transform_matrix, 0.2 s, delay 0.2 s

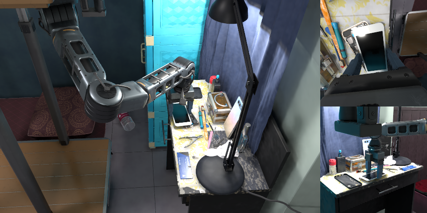R 753 -120 23, 0 0 -100, -99 -11 0, 70. Camera 603 -993 864, 5 73 -68, 100 -7 1
matrix: 0.107 -0.994 0.000 0.753 -0.994 -0.107 0.003 -0.120 -0.003 -0.001 -1.000 0.023; gripper: 0.070

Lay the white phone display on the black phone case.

matrix: 0.107 -0.994 -0.001 0.753 -0.994 -0.107 0.003 -0.120 -0.003 0.001 -1.000 0.033; gripper: 0.067
